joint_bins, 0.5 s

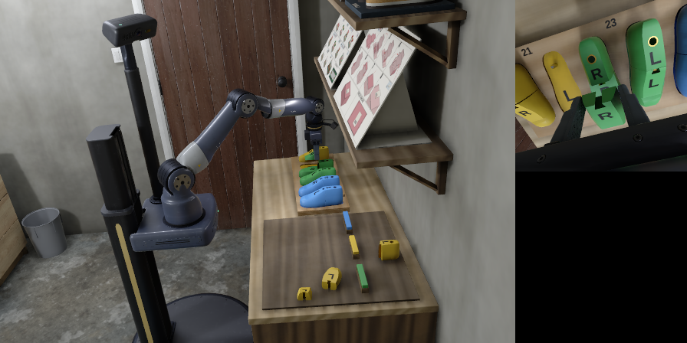R joints -30 61 40 0 79 31, 603 320 117, 0 0 -100, -1 -100 0, 46. Torso joints 498. Base. Camera 438 -1531 1005, -5 89 -45, 99 0 -10

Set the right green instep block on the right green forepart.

128 129 133 128 122 128 84 128 128 128 128
